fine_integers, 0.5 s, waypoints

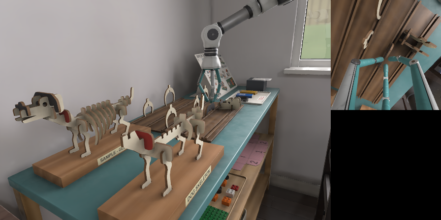R 316 -550 75, 0 0 -100, -88 48 0, 17, tips 0 -15 199, 13 7 200, -13 7 199. Base. Camera 471 460 342, 6 -95 -29, -100 -4 -5
31602,-55016,7536,15963,-27043,-7,1659,0,-1470,19928,1314,718,19983,-1256,708,19909,0,0,0

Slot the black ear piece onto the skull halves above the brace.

31368,-55104,5316,15973,-27049,-4,2230,0,-1770,19928,1514,918,19883,-1556,908,19909,7,11,-1
